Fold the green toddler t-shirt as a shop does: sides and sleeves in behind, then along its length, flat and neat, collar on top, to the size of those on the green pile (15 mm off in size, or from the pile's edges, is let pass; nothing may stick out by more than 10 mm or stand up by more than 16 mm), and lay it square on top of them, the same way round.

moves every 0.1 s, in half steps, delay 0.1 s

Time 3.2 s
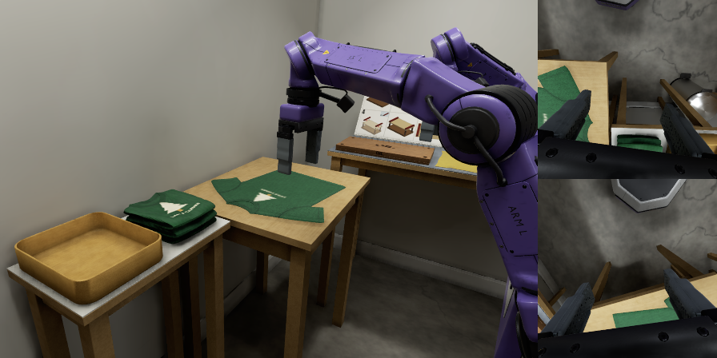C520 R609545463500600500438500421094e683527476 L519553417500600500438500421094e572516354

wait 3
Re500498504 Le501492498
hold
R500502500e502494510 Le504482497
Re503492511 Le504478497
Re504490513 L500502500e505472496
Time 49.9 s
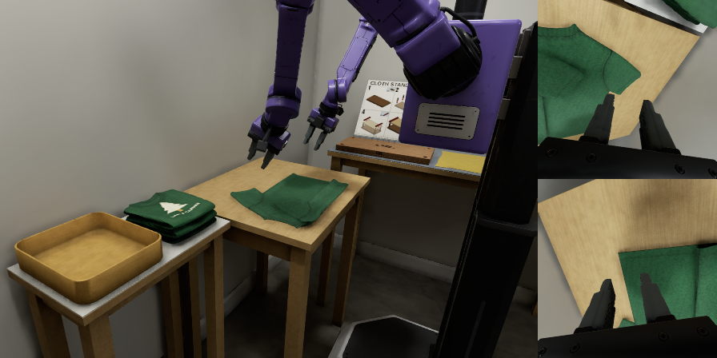C520 R541573546469593518581536454036e599450547 L494567473473583549415455529036e520452401

R466488514489500483500e502520526 L461494532487510477500
R471492512488500480500 L466498532482512473500
R476496512488500480500 L467502530480512469500
R476496512489500478500 L469502529479514467500e518520601
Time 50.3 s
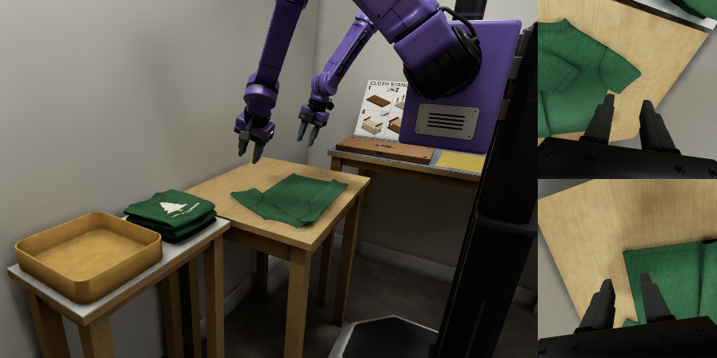C520 R535571549478597513584526452036e598451547 L488566478487589544412469537036e524449413

R478496511489500478500 L473504526477514466500e508532590
R482496509489498478500 L479502523477514466500e497542575
R485498508488498480500 L484504519475516474500e498542564
R486502506489500486500 L486506513472518490500
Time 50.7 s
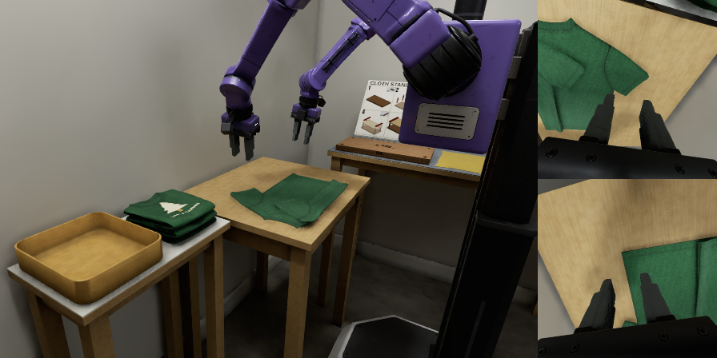C520 R532571551489599507586513451036e599458555 L484567483506594533412490546036e526453428

R488506505492500489500 L489512512469520504500
R488510505494500490500 L494516512467520512500
R491514504496500491500 L497518514469520516500
R494514503495500493500 L498520512471518517500e530524556
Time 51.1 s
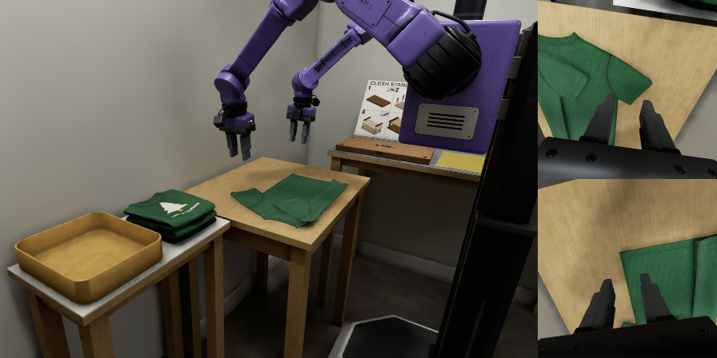C520 R530572552496600502587505451036e597463557 L482569485508598516417498556036e528458438

R495514502497500494500 L501518512475516514500e519522541
R496512503 L503514508481512510500e515516528
R499510502499500497500 L503510506486508506500e509512518
hold
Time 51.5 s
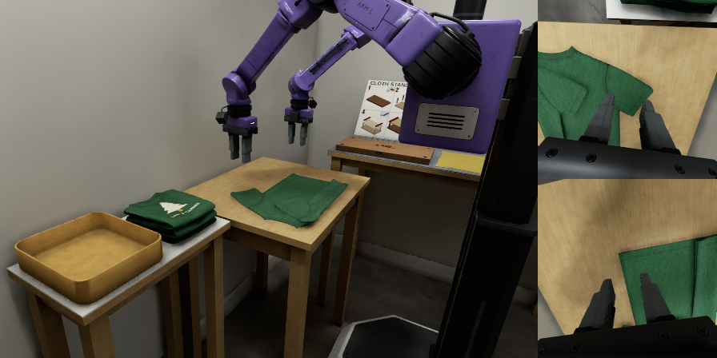C520 R529574552499600500587501451036e595466558 L482572486502600502422500562036e532462446

L501502503496502503500
hold
hold
hold
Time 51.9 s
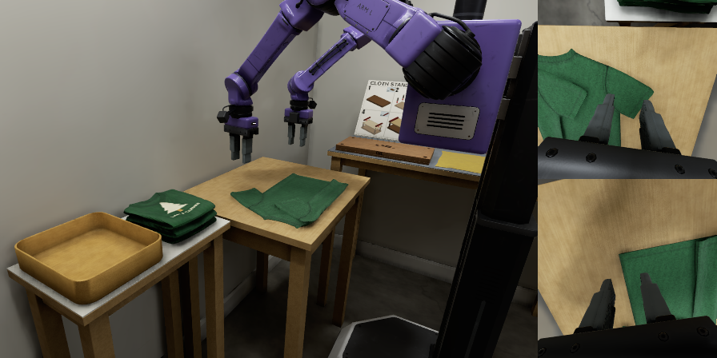C520 R529575552500600500587500451036e594467558 L482572487500600500423500564036e533463447

R501502498498500499495 L499504502
R499506497 L497508505500498500500e490510497
R498510499 L496514512e486516497
R498516499 L494520517500496500500e480524499
R498520499 L493526523500494500500e477532501
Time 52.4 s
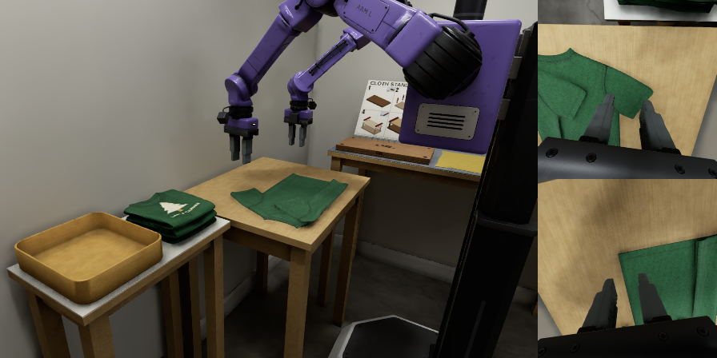C520 R529575552500600500587500451031e594468558 L482573488500600500422500563036e532464447

R497524501 L491530527500492500500e479536502
R497528501501500498500 L491532527500492500500e479540505
R497530501 L491534527500492500500e478544504
R498532499 L492536525501492498500e478546504
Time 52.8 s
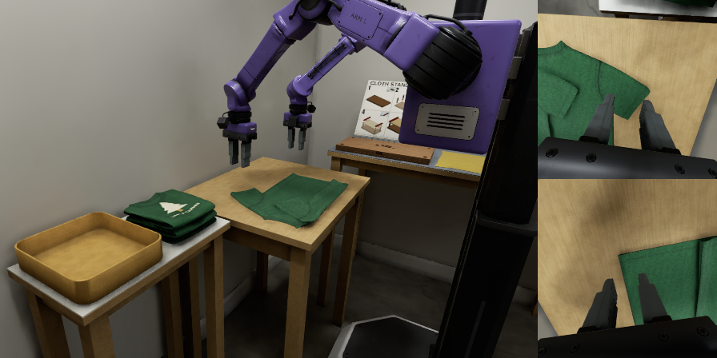C520 R529579552500600500587500451031e593470558 L481577491500600500420500560036e528469447

R498532499 L490536524501492498500e481548506
R498532499 L491536522500492500500e486548511
R497534501 L492538520500492500500
R499534502 L492538520500492500500
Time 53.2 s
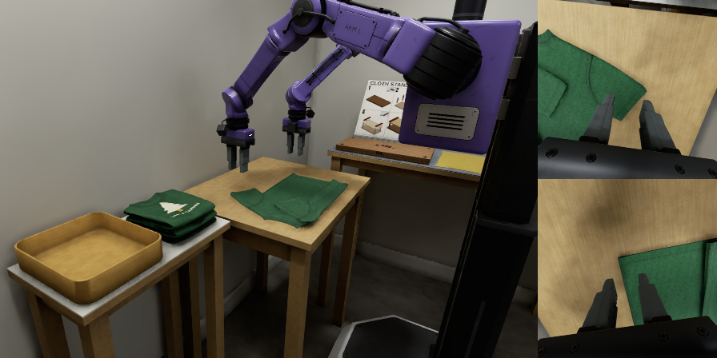C520 R528584552501600500587499451031e590473558 L479583495501600500418501557036e525477448

R497536501 L493538519500490500500
R497536501498500499500 L493538519500492500500
R498536499 L494540517500492500500
R500536500 L493540514500492500500
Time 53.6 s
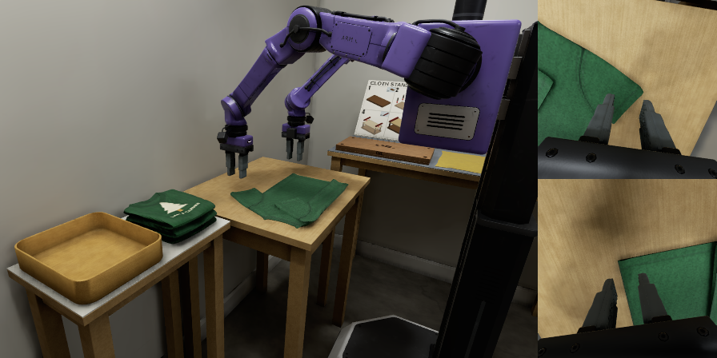C520 R528589552501600500587499451031e588477557 L478589498501600499415502553036e524484450

R500538500 L493540514498494499500
R500540500 L494540512
R497540501499500497500 L494542512499498497500
R497542501 L494542511
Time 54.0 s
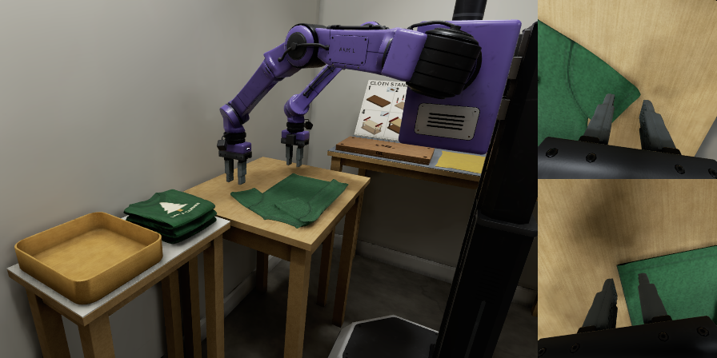C520 R528595552502600499587498451031e586481557 L477595501502600499413502550036e524493451

R497542501 L496542507
R500540500 L498540504
R500536500 L499536502
R500528500 L500530500500500500500
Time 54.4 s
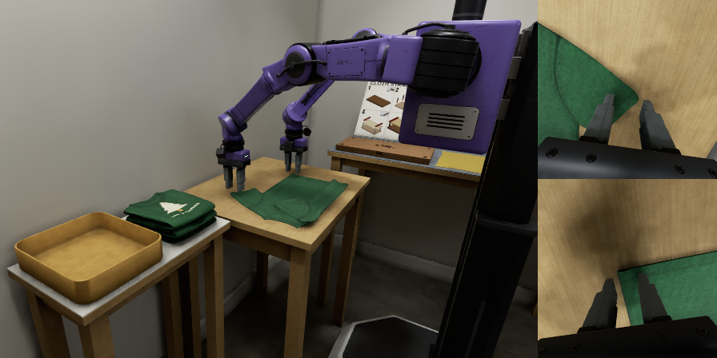C520 R528602552503600498587496451031e584486557 L476602502503600498413504549036e523502451

R500522500 L500522500
L500514500
hold
hold
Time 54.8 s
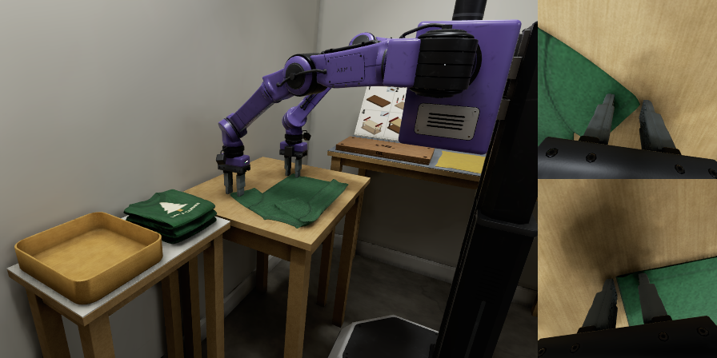C520 R527606552503600498587497451031e583489556 L476606502503600498413504549036e524507451

L500502500500500500497
R500502500
hold
hold
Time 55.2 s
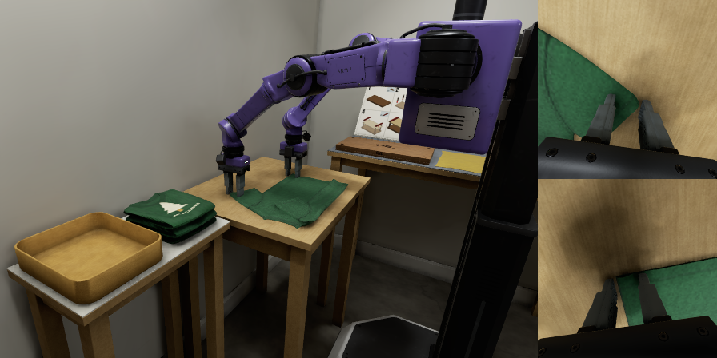C520 R528606552503600499587497451031e583489556 L476606502503600498413504549033e524508451

hold
R500502500500500500497 L499502502500500500497
hold
R500502500500500500497 L500502500500500500497
L500502500501500503500
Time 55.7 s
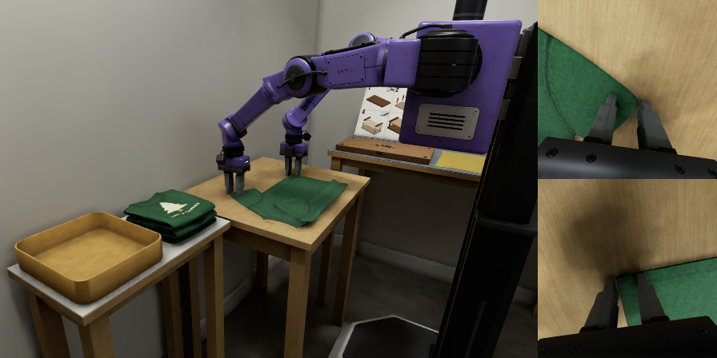C520 R528606552503600499587497451028e583489556 L476606502503600498413504549030e524508451

R500502500502500501497 L500502500501500503497
R500502500501500503500
R500502500501500503497 L497502501502500501497
hold
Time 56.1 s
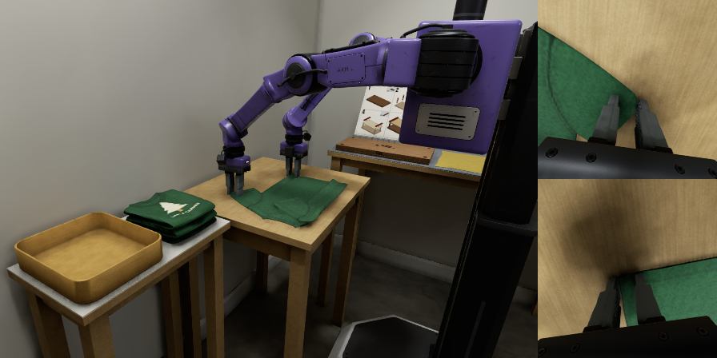C520 R528606552503600499587497451023e583489556 L476606502502600499413503549025e524507451

R497502501499500502497 L497502501502500501497
hold
R497502501500500500497 L500502500499500502497
hold
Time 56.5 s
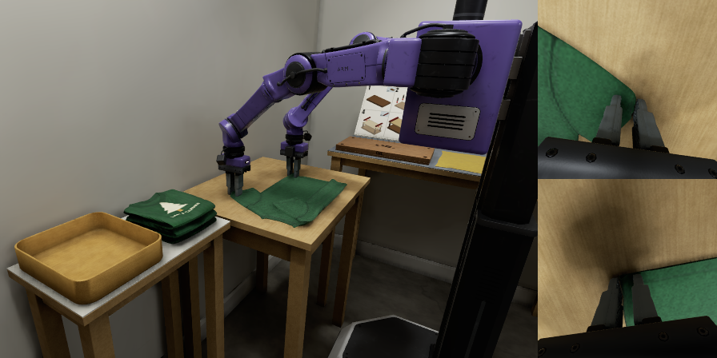C520 R528606552502600499587498451018e583489556 L476606502502600499413502549019e524506451

R500502500502500501497 L499502502500500500497
hold
R500502500500500500497 L497502501502500501497
hold
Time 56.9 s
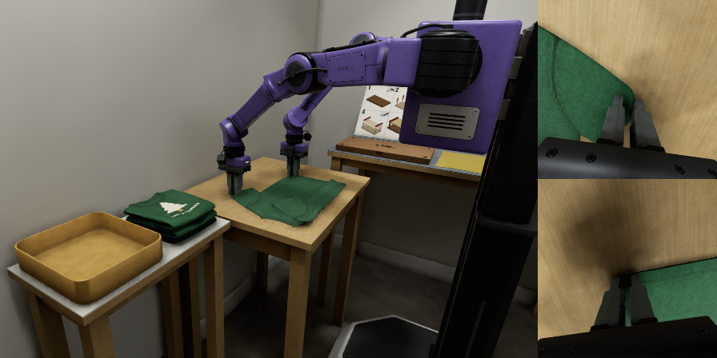C520 R528606552502600499587498451013e583489556 L476606502502600499413502550014e524506451

R498504499500500500497 L497502501500500500497
hold
R500502500500500500497 L500504500500500500497
hold
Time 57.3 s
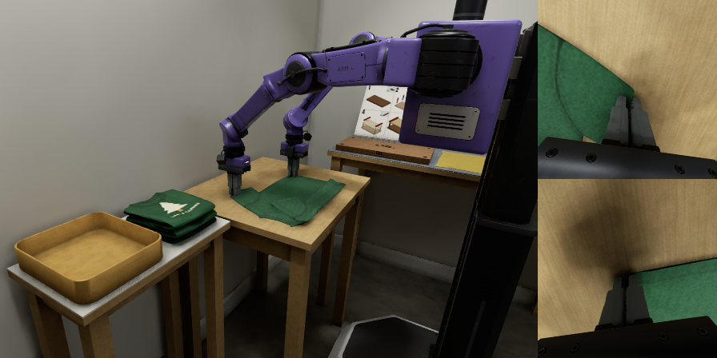C520 R528606552502600499587498451007e583489556 L476606502502600499413502550007e524506451

hold
hold
hold
Le491504491
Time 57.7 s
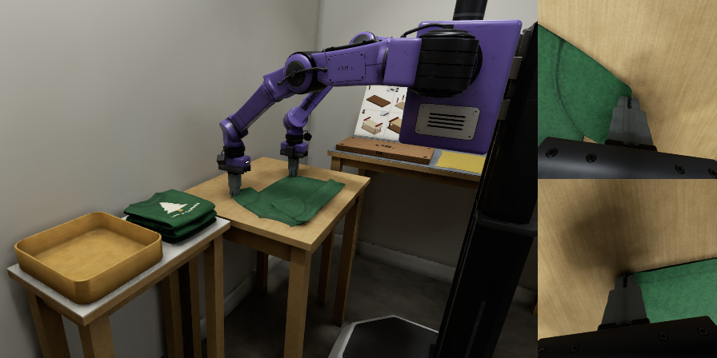C520 R528606552502600499587498451003e583489556 L476606502502600499413502550003e524506451

Le485504481
Le481508479
Le480510474
Le478516473
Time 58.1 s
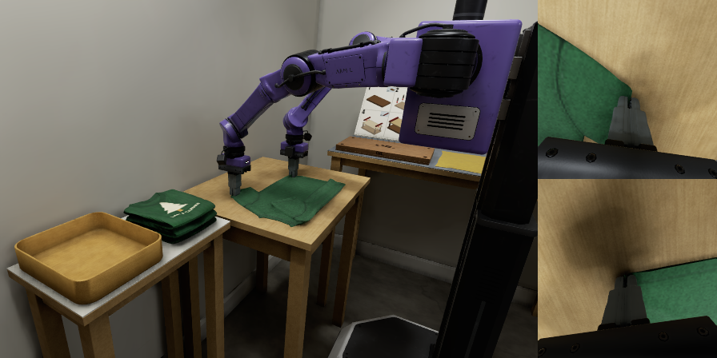C520 R528606552502600499587498451003e583489556 L476606502502600499413502550003e522506449

Le479516471
Le480520469
Le482522470
L500502500e482526470
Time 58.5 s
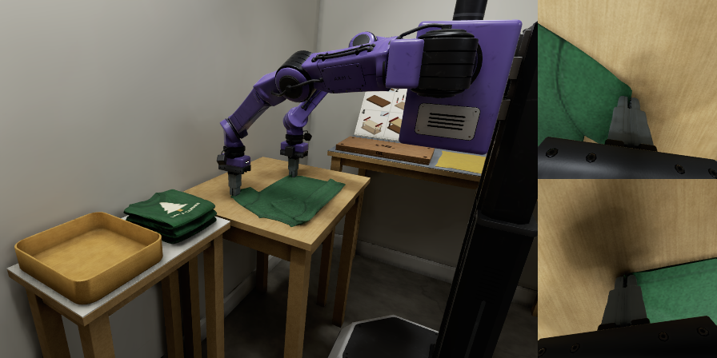C520 R528606552502600499587498451003e583489556 L476606502502600499413502550003e519508445

Le486524475
R500504500e487490482
Re475478462
Re465472446
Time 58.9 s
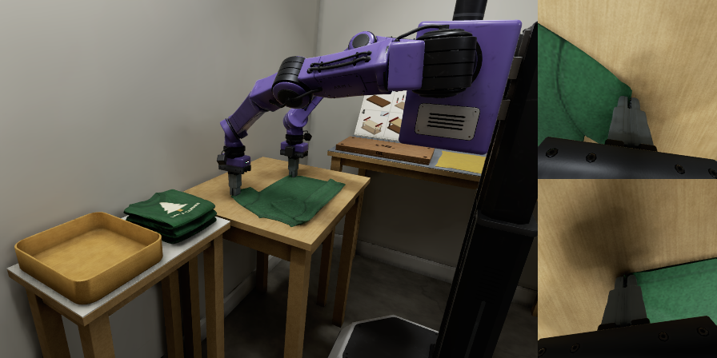C520 R528606552502600499587498451003e582488555 L476606502502600499413502550003e516511441

Re462472438
Re462480438
Re467482438
Re469488439
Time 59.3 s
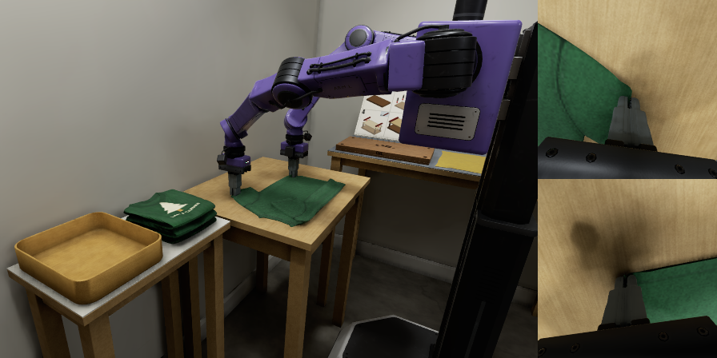C520 R528606552502600499587498451003e577484547 L476606502502600499413502549003e516512441

Re469492434
Re470496435
R497502501e474498437
R497500501e482498452 L500498500
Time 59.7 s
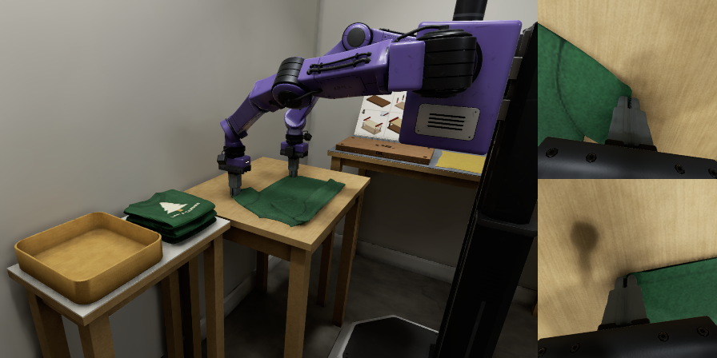C520 R528606552502600499587498451003e572482538 L476606502502600499413502549003e516512441

R499498502e489498469 L500494500
R500494500501500503500 L503484499
R501490498 L503474499501500503500
R503486499501500503500 L506466497
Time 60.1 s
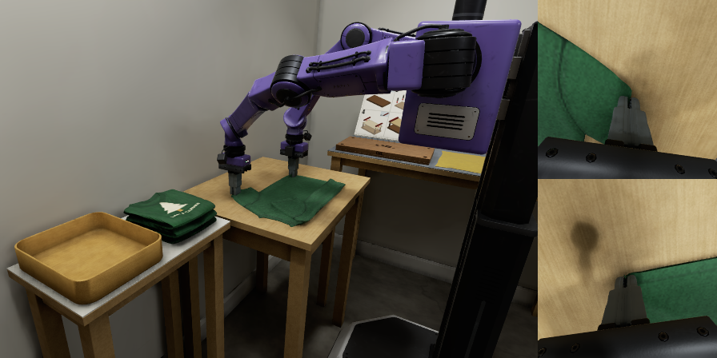C520 R528606552502600499587498451003e570482532 L476605502502600499413502550003e516511440

R504484497 L510462494
R504484497501500503500 L513460493
R504486497 L515458492e485452477
R505486498 L516458490e484458474
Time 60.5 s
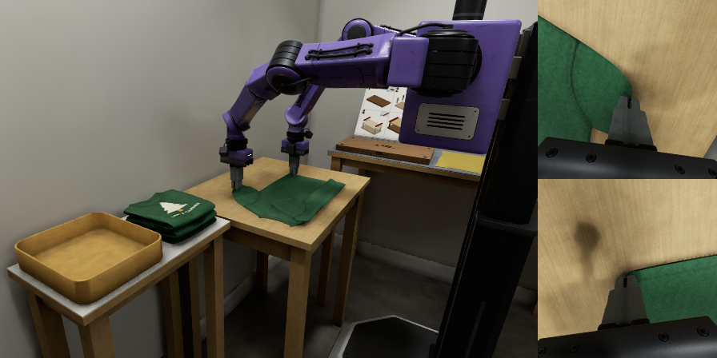C520 R528603552500600500587500451003e570479531 L478599501500600500413500550003e513504438

R506488497 L519458490
R506486497 L522460489500500500500
R507490495 L524462488
R509490496 L525464486
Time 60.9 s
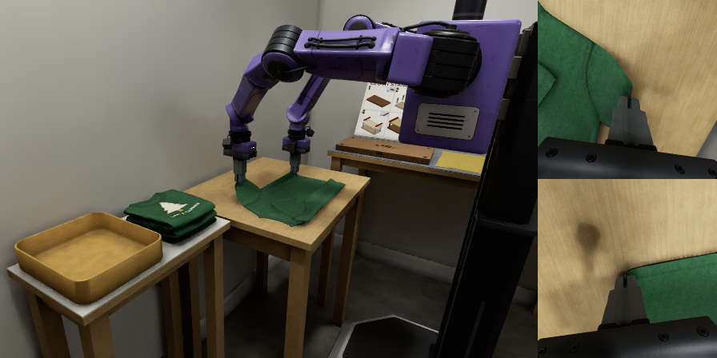C520 R529601552500600500587500451003e571477531 L481592500500600500413500550003e511497434

R509490496 L526466484
R506490497502500501500 L528470485502500501500
R509490496 L529472483504500502500
R507492495503500504500 L529472483505500503500
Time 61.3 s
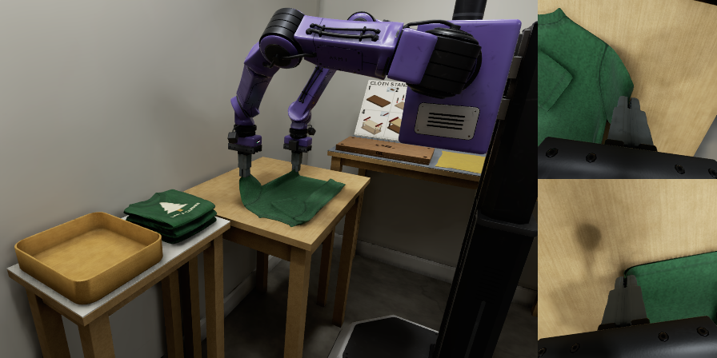C520 R530600551500600500587500451003e571474530 L485587497500600501413499550003e510489430

R509490496 L532472483
R510490494502500505500 L534472482506500501500
R510490494502500505500 L535474480506500501500
R512492495502500505500 L535474480506498501500
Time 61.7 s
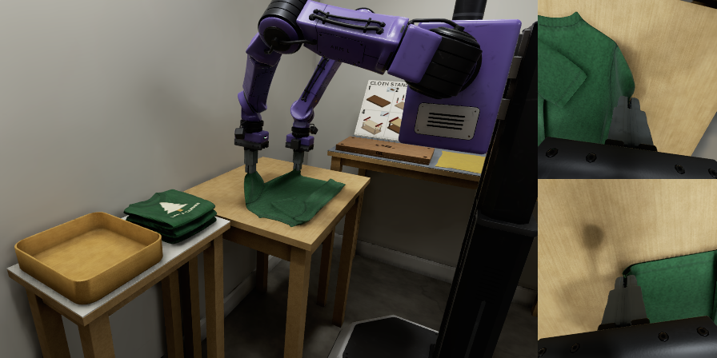C520 R532598550498600501587503451003e572472530 L490583495499600504413497549003e509482426

R512492495503500504500 L538476479505500503500
R512494495503500504500 L538478479505500503500e502466470
R512494495503500504500 L538482479505500503500
R512496495504500505500 L535486480506500501500
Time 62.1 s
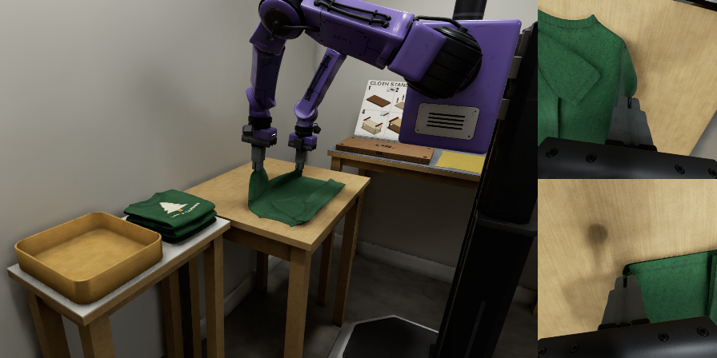C520 R533597549495600503587505451003e573469529 L495579491497600507413494549003e509476421

R512496495503500506500 L535490480505500503500
R510498494504500509500 L535494480506500505500
R510498494505500512500 L535498480509498509500
R509500496508500515500 L534502482511498514500
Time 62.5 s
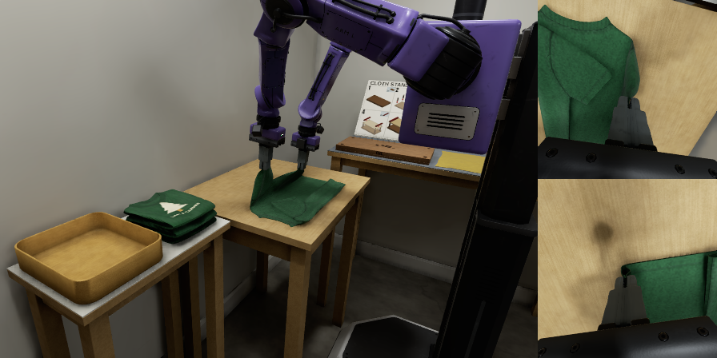C520 R535597548492600505587510451003e574467528 L501578488495599510413490549003e510471417

R509502496510500519500 L534506482511498517500
R509502496510500519500 L534508482513498518500
R509502496512500520500 L534512482513498518500e535456529
R509502496512500520500 L532514481513498518500e537460537
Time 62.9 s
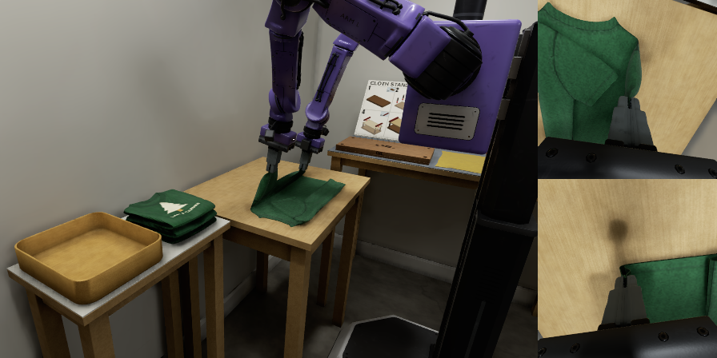C520 R536597547482598510585520452003e575465528 L506579485486597517414479547003e514464418

R509504496511500522500 L533518479510498519500e531472536
R509504496511500522500 L533520479510498519500
R510506494511500522500 L534520482512498520500
R510506494511500522500 L533522483513498518500
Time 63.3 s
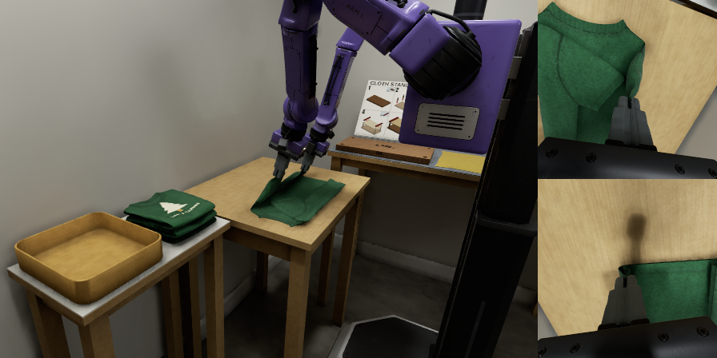C520 R538597547471594516582533454003e575465527 L511581482475594523416468544003e519459424

R510504494512500520500 L531522487515498519500
R509504496512500520500 L529520488515498519500
R506504497512500520500e493514501 L527520487514498521500
R506506497511500522500 L526522489514498521500
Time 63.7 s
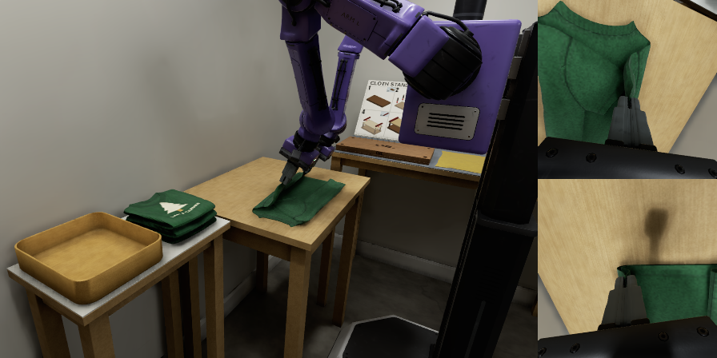C520 R539598546461590522578545456003e574466526 L516585479466589529420456541003e516464423

R508506497511500522500 L525524490514498521500
R508506497511500522500 L523526490513498523500
R506506497511500522500e488526498 L522528489513498523500
R506506497511500522500e488530505 L522528489512498520500
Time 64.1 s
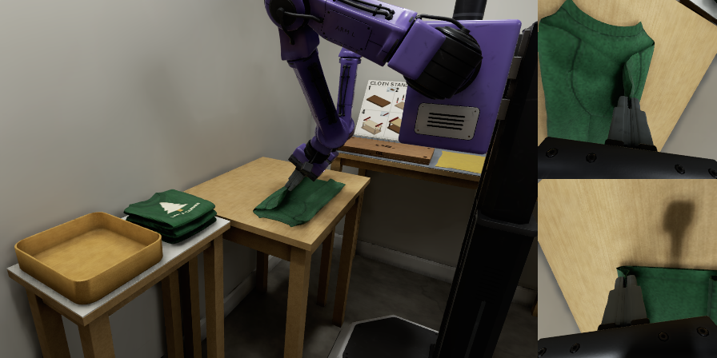C520 R540599545452583528572556459003e572469526 L519589478456583535425445536003e512472424

R505506496510500519500 L519526490510498519500
R505506498508500515500e494526512 L514522494508498515500
R503504499507500513500e496520516 L511516497507498513500
R503502499 L508510497
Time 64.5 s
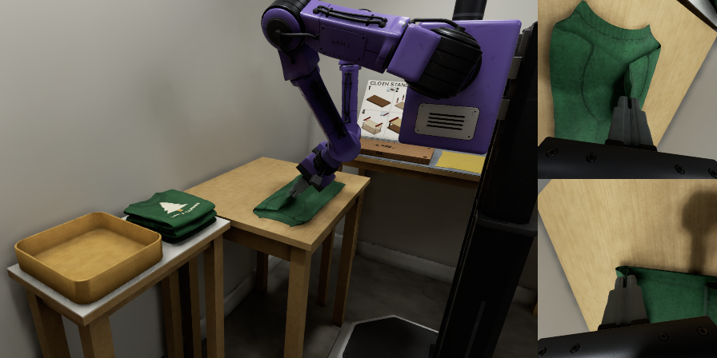C520 R541600545444576532566565462003e570474526 L522593476448576539430436532003e511481429

hold
hold
hold
hold
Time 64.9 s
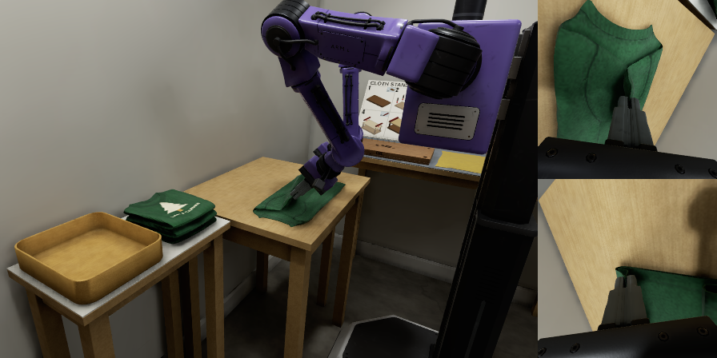C520 R541600545442574533565567463003e570475528 L523594476446574540432433530003e511484430

L501502498
R503500499 L503504499501500503500
R504502497501500503500e501504507 L506504497500500504500
R506502497e502508514 L509506496501500507500
R507502495502500505500e502510519 L510508494500500509500
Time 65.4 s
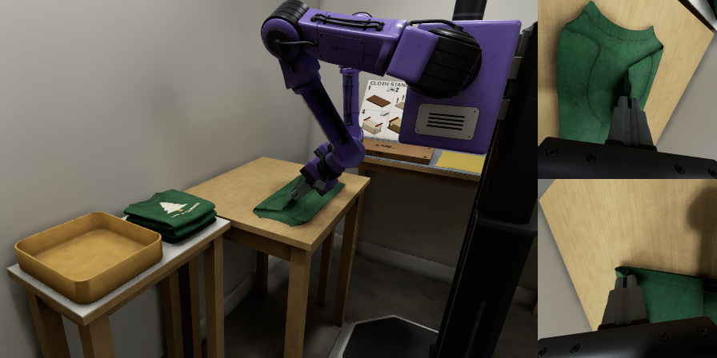C520 R541600545442574533564567464003e570476529 L523594475445573540433433530003e511485431

R509502496e503510520 L512510495499500511500
R509502496502500505500e501512512 L513510493499500511500
R510502494504500505500e498512504 L513510493499500511500
R512502495e496512495 L513510493499500511500
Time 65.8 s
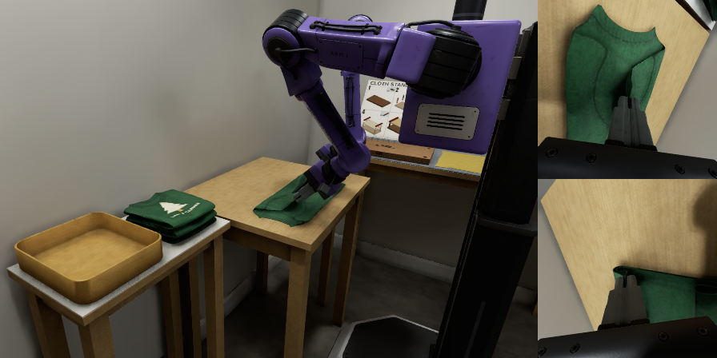C520 R543601544440572534563569464003e571477531 L525596474441570539436429531003e511489434

R512504495503500504500 L513512493499500511500
R512504495 L513514493499500511500
R510504494501500503500 L513512493497500510500
R510502494501500503500 L512512495497500510500
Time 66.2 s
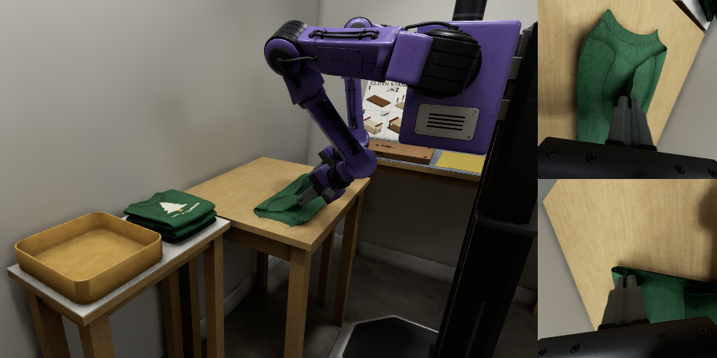C520 R544601543439571535561571465003e570479531 L527598473437567539440426531003e512494436

R509502496 L510510494
R506502497 L509510496499500506500
R505502498
L504506497498498504500
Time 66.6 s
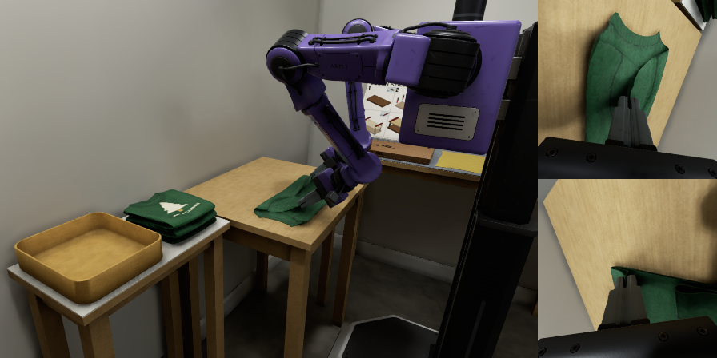C520 R546602542438570535561571465003e570480530 L529599473434565538443424532003e513498439

R503500499
hold
L500500500500500500500
hold
hold
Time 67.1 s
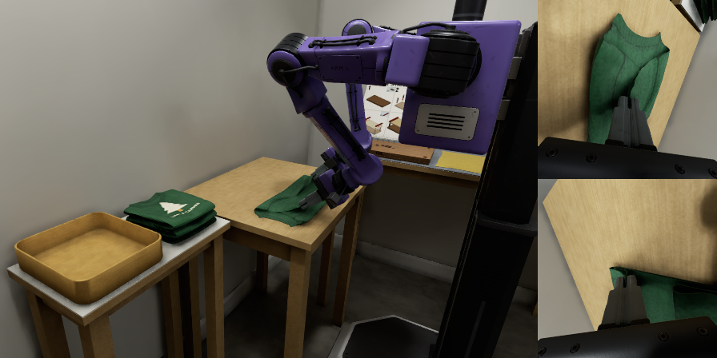C520 R546602542438570535561571465003e569480530 L529600472433564538444423532003e514500439

hold
R500498500502500501513 L500498500500500500513
hold
L503496499
R501498498
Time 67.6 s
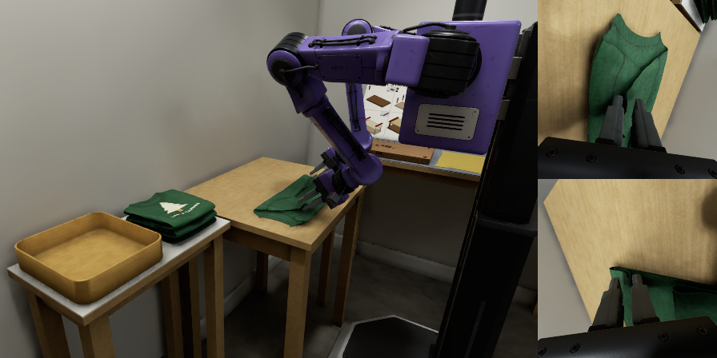C520 R546602542438570536561572466016e569480529 L529600472433564538444424532016e514499439

R501496498
L500496500
hold
L500498500
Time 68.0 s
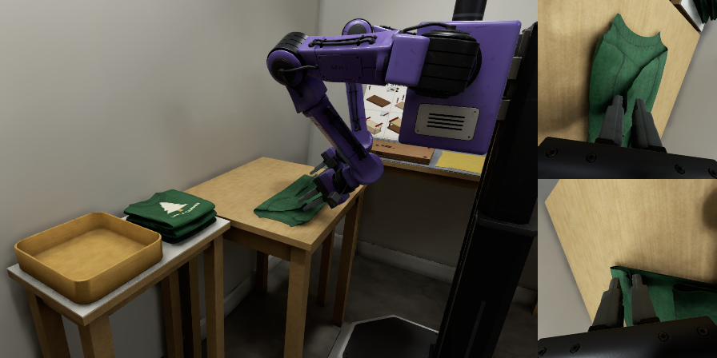C520 R546601542438569536561572466016e569480529 L529599472433564538444424532016e514499439

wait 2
R504498500 L504500497
R508498497 L507498495
R513496493e503498508 L513496493
R516494490e505498516 L518494491
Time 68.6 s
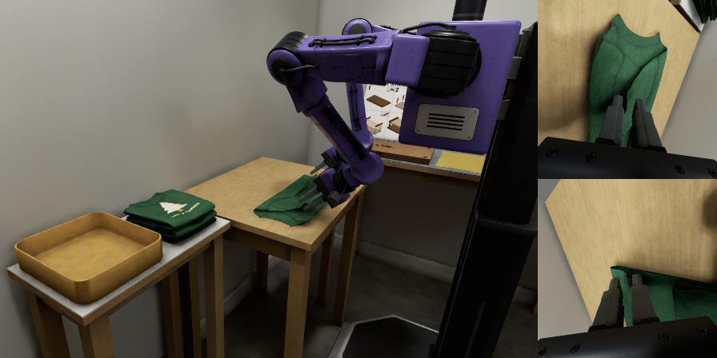C520 R547601542438569536561572466016e569480529 L529599472433564538444424532016e514499439

R520490488e508496520 L523492490
R523486490e509492518 L525490486
R523484487e507490513 L525488486
R523482487498500499500e506486505 L524488488
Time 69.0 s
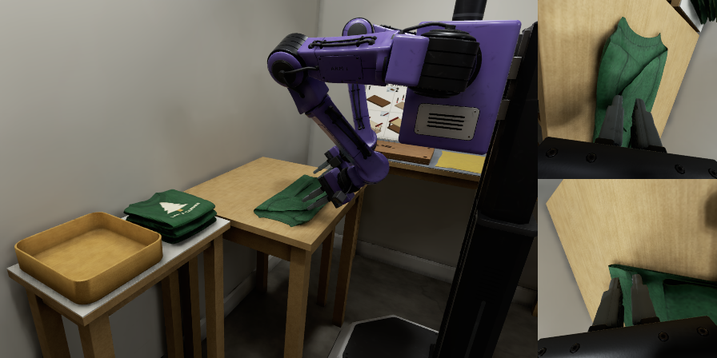C520 R549600540438570536561572466016e570479531 L533598470433564538444424532016e514500440

R523482487 L523486487
R522480489497500496500 L522484489
R518480491 L518482491
R515480492497500496500 L515484492
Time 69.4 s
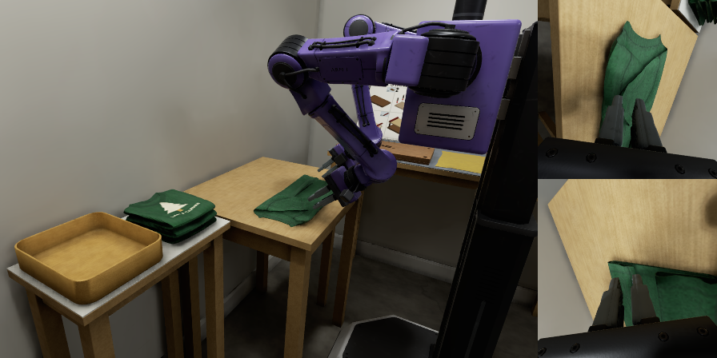C520 R553597538438570535561571465016e571477532 L536596468433564538444424532016e514501440

R513482493 L510486494
R509486496499500497500 L507490495
R506490497
L503496499
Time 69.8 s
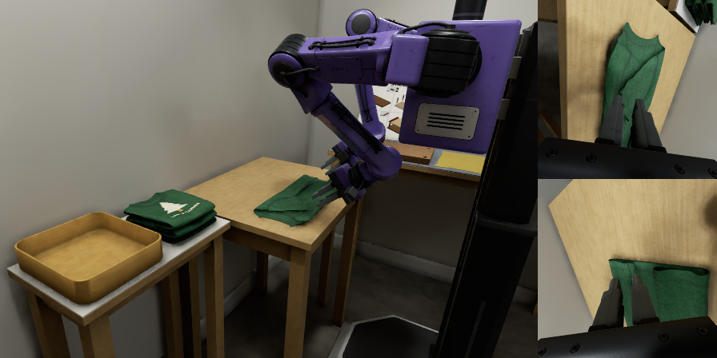C520 R555594537439572535562570465016e572473532 L538594467433564538444424532016e514500440

R501498498
hold
hold
R498498499496500500540 L497498501501500498540
